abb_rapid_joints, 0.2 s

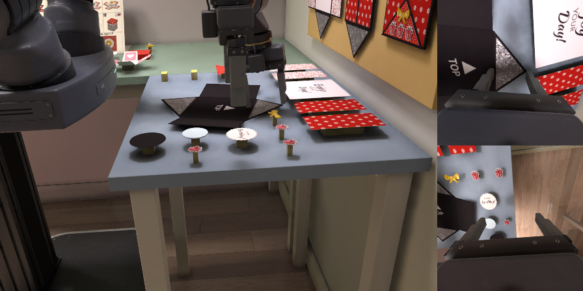R joints 16 26 2 100 -26 52 1, 449 -344 141, 0 0 -100, 0 -100 0, 110. L joints -46 74 -29 71 14 41 96, 543 -88 27, 15 -4 -99, 94 -30 16, 71. Torso joints 534. Camera 399 -920 313, 3 90 -43, 100 -6 -4
T_ROB_R: MoveAbsJ [16.4,25.7,1.6,99.6,-25.7,52.2,0.6], vmax, fine, tool0;
T_ROB_R: g_MoveTo 110.0;
T_ROB_L: MoveAbsJ [-45.5,74.3,-29.4,71.4,14.0,40.6,96.0], vmax, fine, tool0;
T_ROB_L: g_MoveTo 70.5;
Set_torso [533.9];

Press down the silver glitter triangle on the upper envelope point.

T_ROB_L: MoveAbsJ [-45.2,77.5,-28.8,63.6,14.2,51.2,98.1], vmax, fine, tool0;
T_ROB_L: g_MoveTo 31.3;
